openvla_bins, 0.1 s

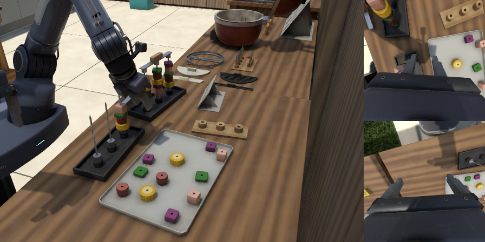R -373 28 658, 0 84 54, 48 -47 74, 110. L -117 -53 996, 27 59 76, 76 35 -55, 39. Base. Camera 627, 0 -84 -54

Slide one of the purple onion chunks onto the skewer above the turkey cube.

128 128 128 128 128 128 255 132 135 126 128 93 106 90 128 128 128
